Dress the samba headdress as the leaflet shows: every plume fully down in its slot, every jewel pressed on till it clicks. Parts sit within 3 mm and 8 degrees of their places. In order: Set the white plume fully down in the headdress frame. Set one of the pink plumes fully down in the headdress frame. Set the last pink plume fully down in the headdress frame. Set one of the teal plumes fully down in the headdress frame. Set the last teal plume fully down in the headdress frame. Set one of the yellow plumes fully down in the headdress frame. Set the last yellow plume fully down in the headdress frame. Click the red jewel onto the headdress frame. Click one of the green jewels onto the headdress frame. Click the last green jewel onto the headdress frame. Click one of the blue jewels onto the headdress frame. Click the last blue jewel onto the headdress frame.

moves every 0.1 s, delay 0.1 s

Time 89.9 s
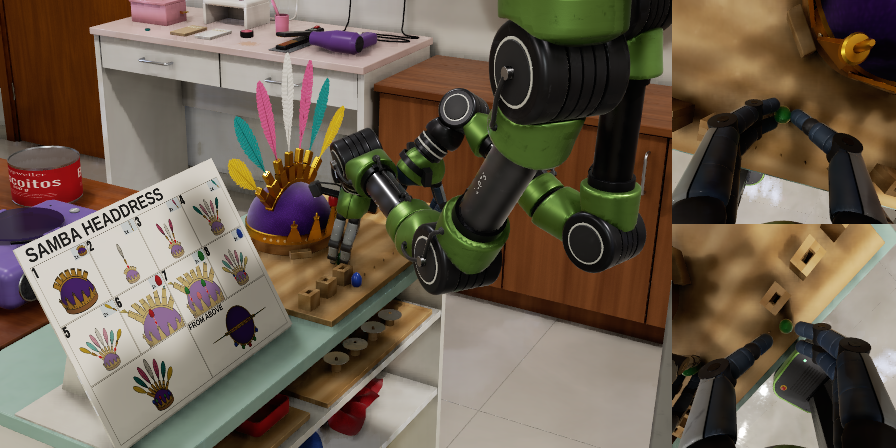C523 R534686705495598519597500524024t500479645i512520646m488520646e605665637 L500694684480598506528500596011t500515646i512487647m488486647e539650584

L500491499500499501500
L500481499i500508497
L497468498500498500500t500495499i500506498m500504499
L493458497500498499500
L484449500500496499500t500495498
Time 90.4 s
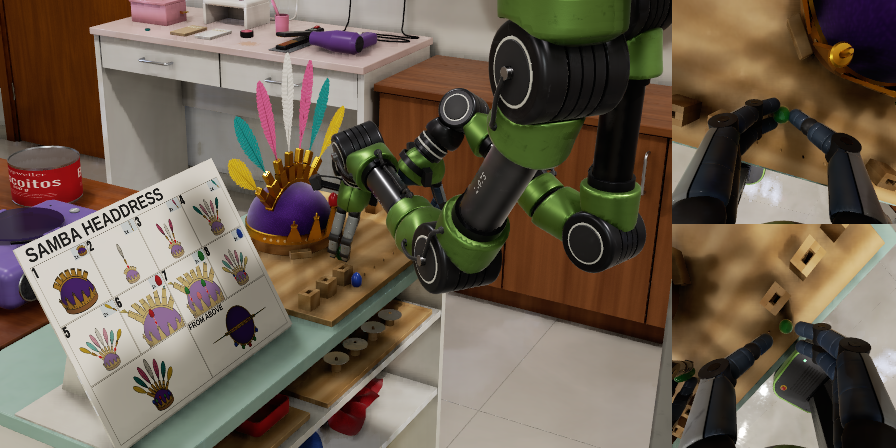C523 R534686705495598519597500524024t500479645i512520646m488520646e605665637 L500690684480598506527500596010t500514645i512487647m488486647e539649585

L478445505499495499500
L475450514499494499500
L477459522498494499500
L482473526497494499500
L489483526497495499500
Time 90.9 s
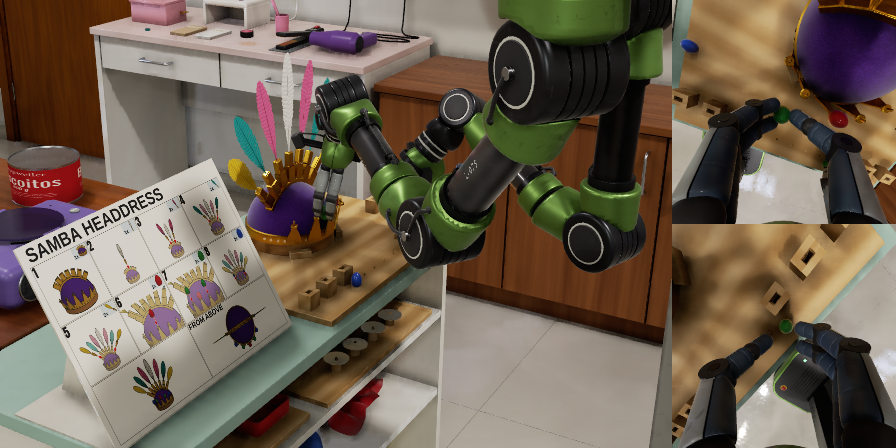C523 R534686705495598520597500524024t500479645i512520646m488520646e605665637 L492671688481598503521501598010t500514645i512487647m488486647e534642593

L495491518
L498496510499498500500
hold
hold
hold
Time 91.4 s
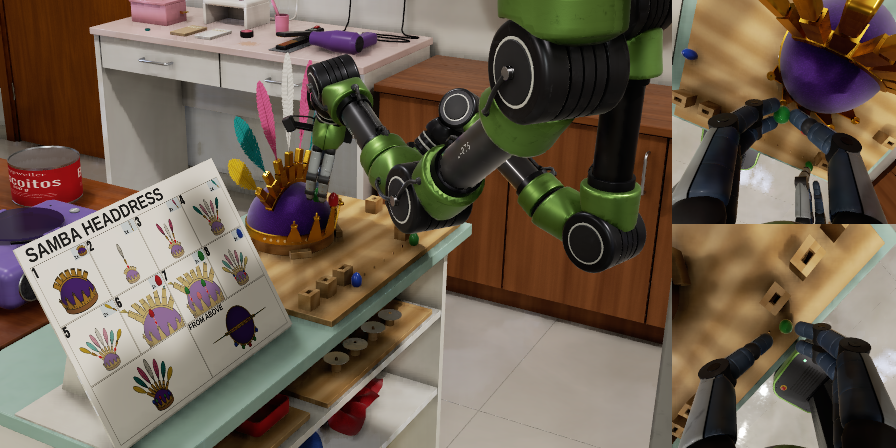C523 R534686705495598519597500524024t500479645i512520646m488520646e605665637 L489667695482598499516504599010t500514645i512487647m488486647e531633601

hold
L500503498
L500507498500501500500
L500510498
L500510498
L500509498
